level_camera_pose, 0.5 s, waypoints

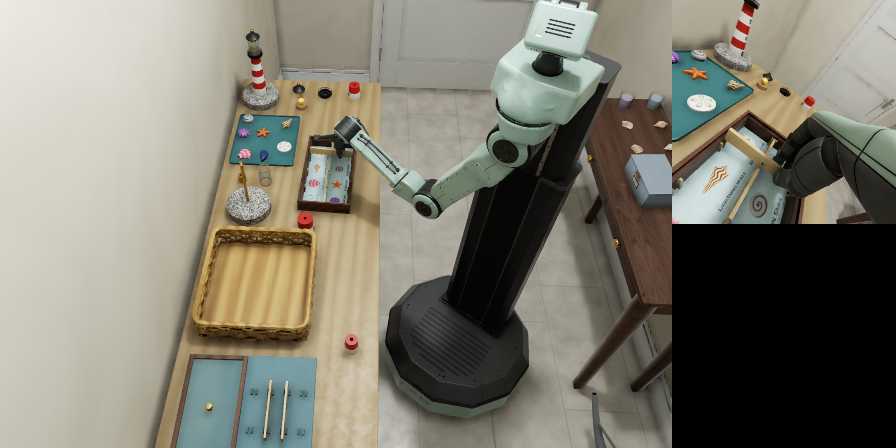R 8 1454 1486, -6 100 5, 5 -5 100, 0, tips 19 45 149, 30 65 150, 8 63 150, -13 52 67. Base. Camera 1522, 0 79 62, 100 0 0
R502863621494600505505495600000t500500500i500500500m500500500r500500500 B500500500

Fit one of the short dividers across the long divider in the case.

R502865622499600505505495600000t501512496i499494498m499494496
